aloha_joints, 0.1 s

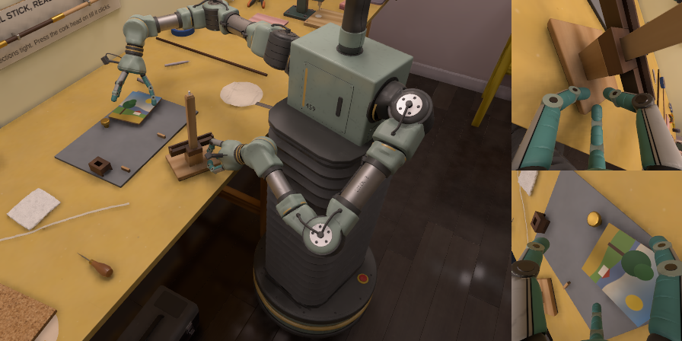R joints 109 102 -109 84 -89 77 -73, 374 -636 84, 51 26 -82, -73 -37 -58, 142, tips 0 -82 146, 76 44 144, -76 44 144. L joints 55 6 -83 118 -158 65 5, 319 -239 39, 8 -82 -57, 5 -57 82, 24, tips 0 20 147, 17 -10 146, -17 -10 147. Torso joints 387. Base. Camera 862 524 921, -48 -51 -71, -72 69 0
[0.963, 0.101, -1.446, 2.055, -2.764, 1.139, 0.094, 0.17, 0.000, 0.020, 0.147, 0.017, -0.010, 0.146, -0.017, -0.010, 0.147, 1.910, 1.786, -1.904, 1.458, -1.559, 1.347, -1.272, 1.00, 0.000, -0.082, 0.146, 0.076, 0.044, 0.144, -0.076, 0.044, 0.144, 0.387, 0.000, 0.000, 0.000]

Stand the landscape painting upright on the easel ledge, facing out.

[0.961, 0.101, -1.448, 2.050, -2.762, 1.137, 0.092, 0.19, 0.000, 0.019, 0.147, 0.018, -0.013, 0.147, -0.018, -0.015, 0.147, 1.902, 1.779, -1.974, 1.440, -1.497, 1.266, -1.290, 1.00, 0.000, -0.082, 0.146, 0.076, 0.044, 0.144, -0.076, 0.044, 0.143, 0.387, 0.000, 0.000, 0.000]
